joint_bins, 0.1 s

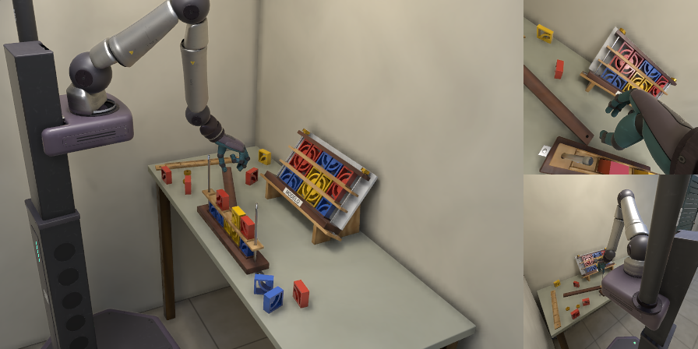R joints 38 55 19 124 8 -35 -27, 459 -117 179, 1 -1 -100, 97 -23 2, 35, tips 15 22 125, 24 72 125, 7 72 125, -10 40 66, -21 40 59. Torso joints 887. Base. Camera -373 -1467 960, 51 73 -45, 83 -56 4

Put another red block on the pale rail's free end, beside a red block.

115 133 130 129 142 116 130 94 128 128 128 128 128 128 128 128 128 128 128 128 128 128 128 128 128 128 128
